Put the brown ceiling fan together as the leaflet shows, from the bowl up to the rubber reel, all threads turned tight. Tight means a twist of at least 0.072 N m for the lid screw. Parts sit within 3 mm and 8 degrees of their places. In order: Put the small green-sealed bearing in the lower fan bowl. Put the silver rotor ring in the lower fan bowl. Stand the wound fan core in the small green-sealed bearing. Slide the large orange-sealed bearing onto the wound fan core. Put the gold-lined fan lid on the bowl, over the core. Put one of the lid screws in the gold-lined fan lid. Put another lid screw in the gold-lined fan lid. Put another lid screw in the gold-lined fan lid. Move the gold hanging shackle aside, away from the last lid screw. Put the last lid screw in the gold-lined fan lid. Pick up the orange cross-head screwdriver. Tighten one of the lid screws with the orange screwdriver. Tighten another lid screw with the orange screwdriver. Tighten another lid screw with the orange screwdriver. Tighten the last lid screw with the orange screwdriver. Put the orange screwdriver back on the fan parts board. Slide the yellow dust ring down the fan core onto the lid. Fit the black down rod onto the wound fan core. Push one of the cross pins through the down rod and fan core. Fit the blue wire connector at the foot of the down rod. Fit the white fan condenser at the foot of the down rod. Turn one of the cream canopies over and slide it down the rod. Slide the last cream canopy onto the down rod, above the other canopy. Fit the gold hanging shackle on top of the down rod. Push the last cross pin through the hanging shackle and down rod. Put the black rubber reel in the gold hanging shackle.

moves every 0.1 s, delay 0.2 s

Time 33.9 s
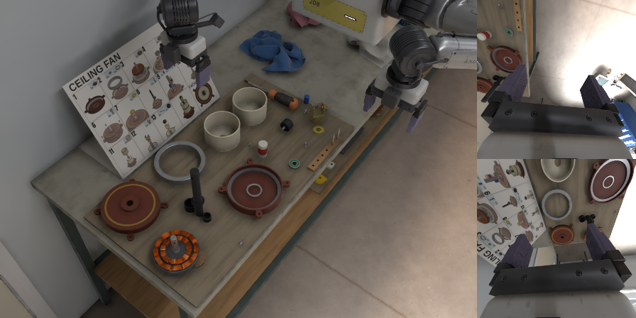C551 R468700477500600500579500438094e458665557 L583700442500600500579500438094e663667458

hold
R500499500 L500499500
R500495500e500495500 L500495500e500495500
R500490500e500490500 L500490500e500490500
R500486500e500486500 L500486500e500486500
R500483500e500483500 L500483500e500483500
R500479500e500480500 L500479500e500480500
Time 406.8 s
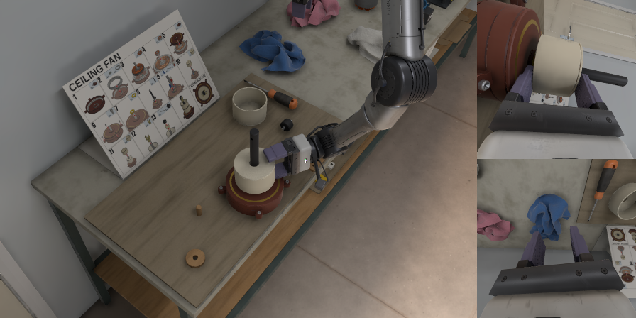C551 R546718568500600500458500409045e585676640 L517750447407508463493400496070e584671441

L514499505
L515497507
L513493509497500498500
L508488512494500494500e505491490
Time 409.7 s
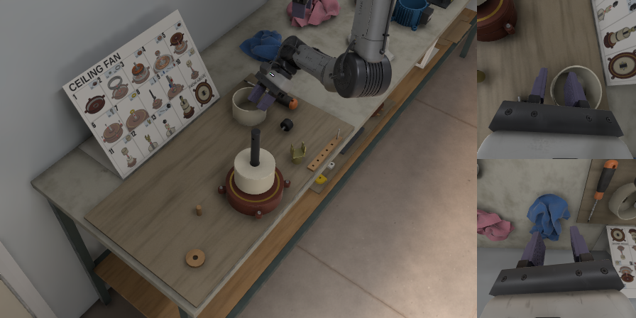C551 R546718568500600500458500409045e585676640 L511754506441567455440500580031e568685460

L500510500
L500504501501500500500
L500501500
hold
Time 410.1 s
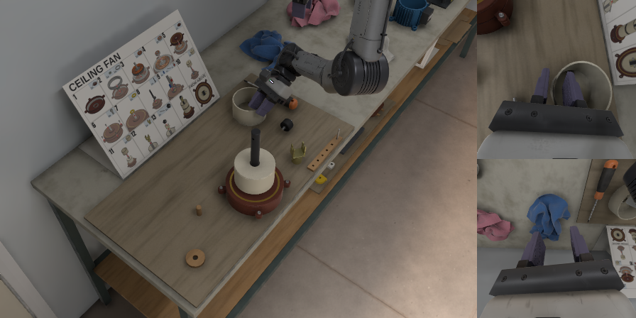C551 R546718568500600500458500409045e585676640 L511760506441567455440500580025e567686463

L500500500500500500474
hold
hold
hold
hold
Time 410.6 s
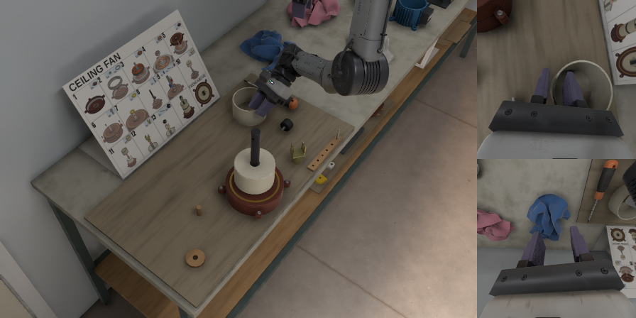C551 R546718568500600500458500409045e585676640 L511761506441567456440500580025e567686463

hold
hold
hold
hold
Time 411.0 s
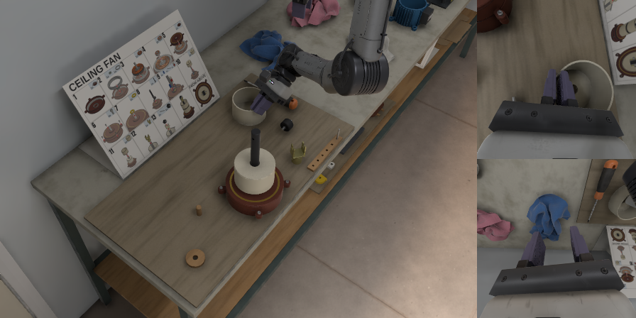C551 R546718568500600500458500409045e585676640 L512761506441567456440500580006e567686463

hold
L499490498
L498479494500502499500
L495471482500505498500
L493466471501508498500
L491463465501510498500
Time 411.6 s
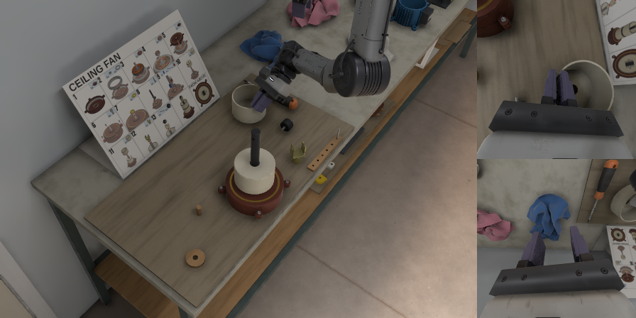C551 R546718568500600500458500409045e585676640 L511756505441568456441500581006e568685460

L490463463501512498500e499463451
L489463463501512499500
L490463462501512499500
L490463462501512499500
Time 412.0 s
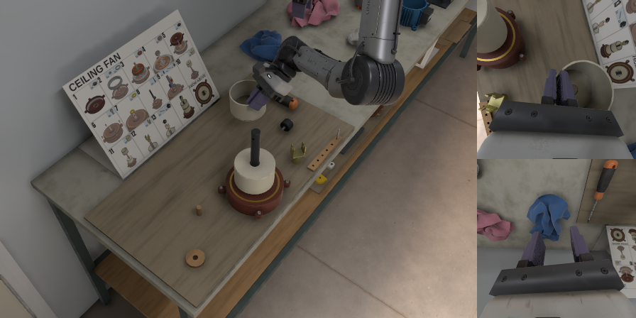C551 R546718568500600500458500409045e585676640 L508740491437570467454501589006e568672440

L490462462501511500500
L489462462501511500500
L490463463501512500500
L490462463500512501500
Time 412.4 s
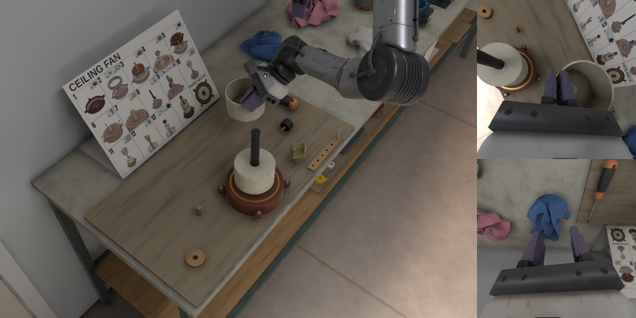C551 R546718568500600500458500409045e585676640 L503724474433571479470500596006e572652422

L490462462500512501500
L490463462500512501500
L492464462500512502500
L500471462500512503500
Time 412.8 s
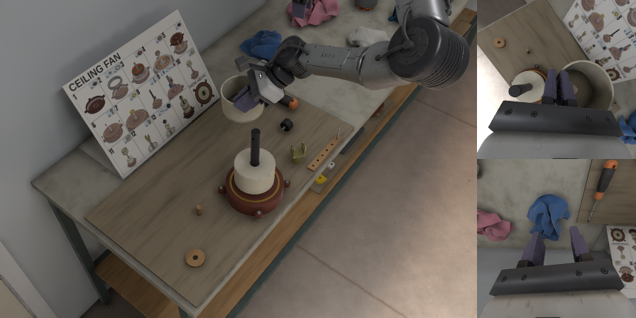C551 R546718568500600500458500409045e585676640 L499707457430571492488500599006e579630412

L509480461500511503500
L516491464500509503500
L518500471500508503500
L513508484
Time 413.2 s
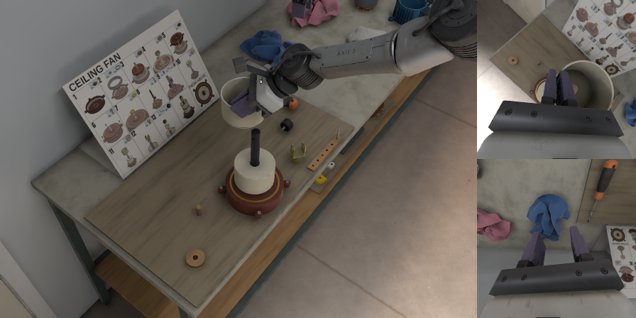C551 R546718568500600500458500409045e585676640 L498695443428569503505500600006e590612409

L506511494
L501509500
L500505500
hold
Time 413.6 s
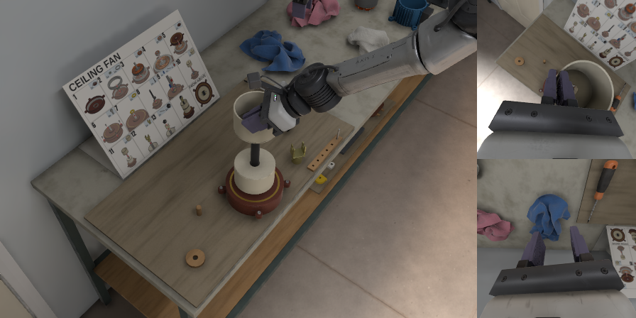C551 R546718568500600500458500409045e585676640 L504696432426567510514500599006e594608410

L500501500500501500500
hold
hold
hold
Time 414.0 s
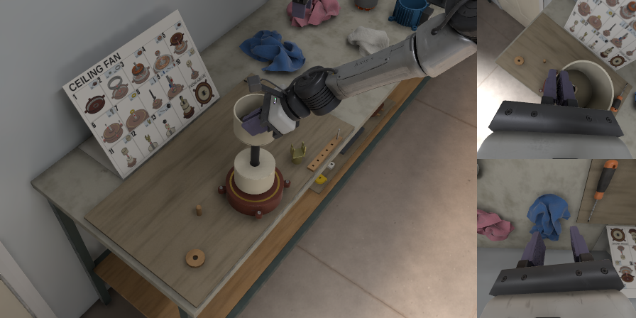C551 R546718568500600500458500409045e585676640 L504698432426567510514500599006e594609410

L499502501500500499500
L499505501499500498500
L499510501
L499515500500500499500
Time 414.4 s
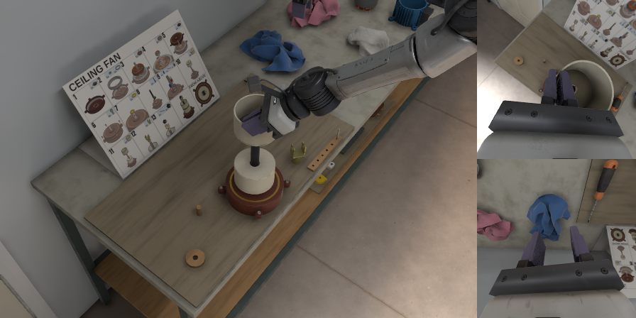C551 R546718568500600500458500409045e585676640 L504698432427567511514500599006e593610410

L500521500
L501526500
L501528500
L501529500
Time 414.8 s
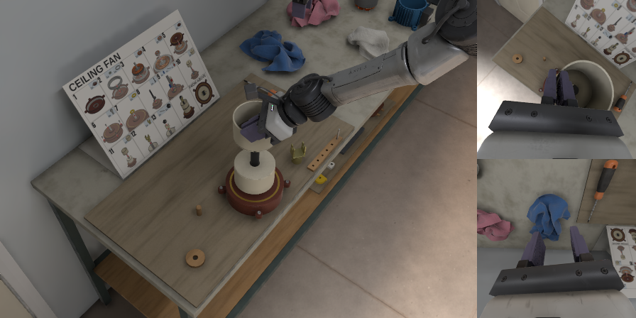C551 R546718568500600500458500409045e585676640 L504705432428569510514501599006e591614410

L501529500
L501529500e494522505
L501527500e494520505
L500523500501500501500e497520506
